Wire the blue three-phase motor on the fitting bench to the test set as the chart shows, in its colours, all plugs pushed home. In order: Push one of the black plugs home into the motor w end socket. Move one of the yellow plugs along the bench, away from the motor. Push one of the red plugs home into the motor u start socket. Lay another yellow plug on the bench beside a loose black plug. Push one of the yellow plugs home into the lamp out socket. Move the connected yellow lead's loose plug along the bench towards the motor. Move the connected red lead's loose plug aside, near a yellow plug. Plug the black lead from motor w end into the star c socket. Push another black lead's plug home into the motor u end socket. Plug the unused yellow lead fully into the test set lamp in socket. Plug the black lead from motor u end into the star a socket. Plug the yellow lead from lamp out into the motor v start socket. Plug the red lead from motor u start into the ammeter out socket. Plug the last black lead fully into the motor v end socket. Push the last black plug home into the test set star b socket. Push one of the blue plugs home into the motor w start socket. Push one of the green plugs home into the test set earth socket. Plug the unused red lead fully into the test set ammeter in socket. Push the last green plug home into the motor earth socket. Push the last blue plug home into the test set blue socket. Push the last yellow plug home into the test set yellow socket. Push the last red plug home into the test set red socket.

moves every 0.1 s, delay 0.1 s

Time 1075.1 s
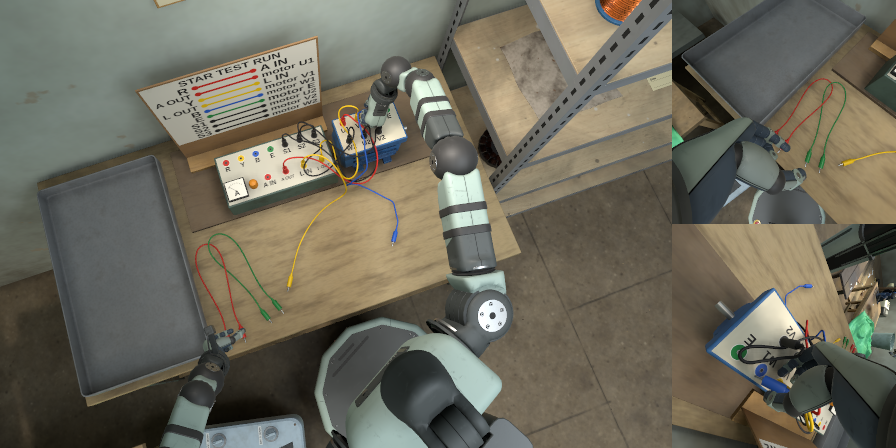C577 R520819399463582544499547412013t512522604i513558605m505537562r492534555e557743337 L440814257556565551576435500017t513481604i513440605m505463562r492466556e432718182

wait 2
R499498498
R498497498i500499500
Rt501504500i500496500
hold
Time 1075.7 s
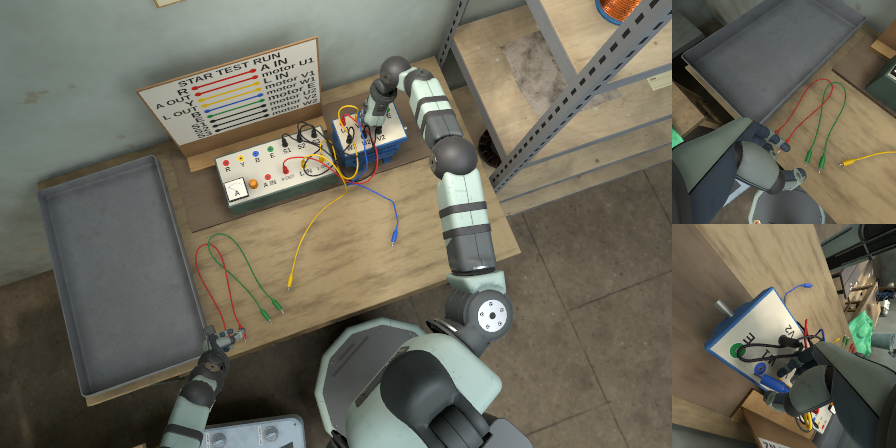C577 R519818399462581544499547412013t512522604i513557605m505537562r492534555e557743337 L440814257556565551576435500017t513481604i513440605m505463562r492466556e432718182

R499499498t500504500i500496500
Rt500503500i500495500
Rt500503500
Rt500504500i501495500
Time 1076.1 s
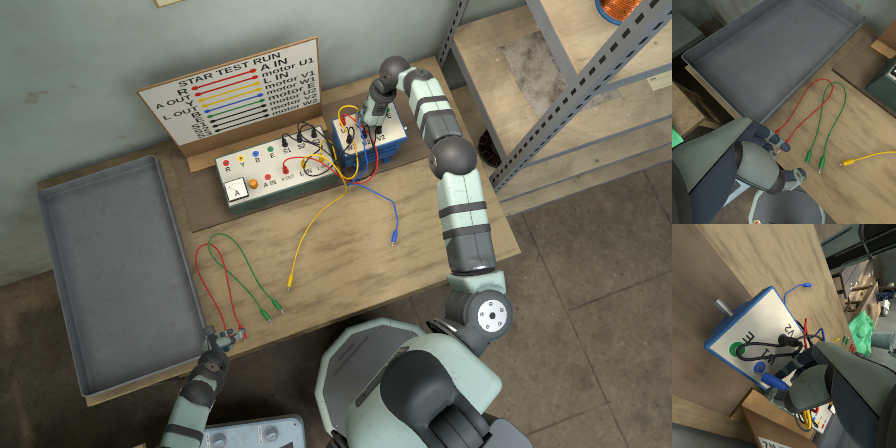C577 R519818399462581544499547412005t513526604i513552605m505537562r492534555e557743337 L440814257556565551576435500017t513481604i513440605m505463562r492466556e432718182

Rt500504500i501495500
Rt500502499i500496499
Rt501511497i502488496m500500498r500500498
Rt502519493i503481492m500500497
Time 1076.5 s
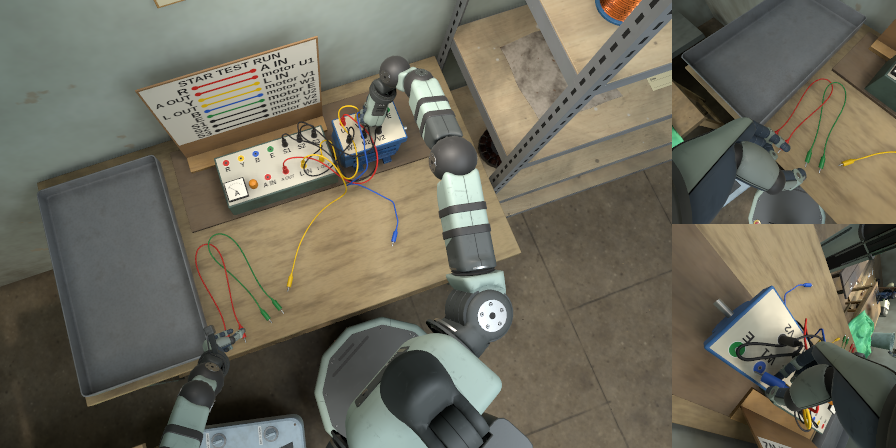C577 R519818399462581544499547412003t513527604i513549606m505537562r492534555e557743337 L440814257556565551576435500017t513481604i513440605m505463562r492466556e432718182

Rt502521492i504480491r500500497
Ri502480491m500500497
Rr500500498
Rm500500497r500500498
